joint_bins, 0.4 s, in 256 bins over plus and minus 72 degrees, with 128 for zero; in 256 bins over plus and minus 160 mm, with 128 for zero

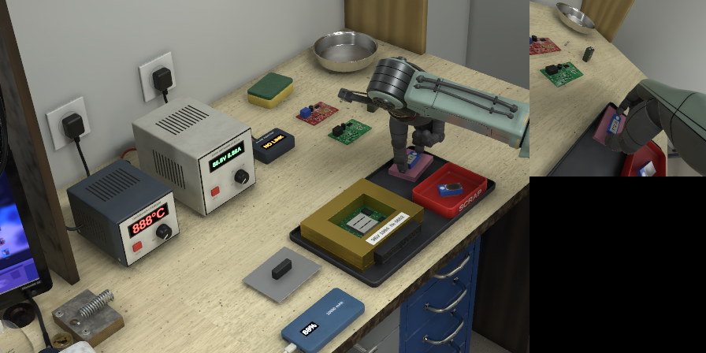R joints -35 11 88 -38 -102 91, 530 165 35, 0 0 -100, 46 -89 0, 31, tips 20 22 149, 20 91 150, 8 52 89, -13 49 80. Torso joints 704. Camera -588 1013 1027, 73 -35 -59, -48 -88 -7

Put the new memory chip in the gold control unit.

128 128 128 128 128 128 48 128 133 128 128 122 128 128 128 128 128 128 128 128
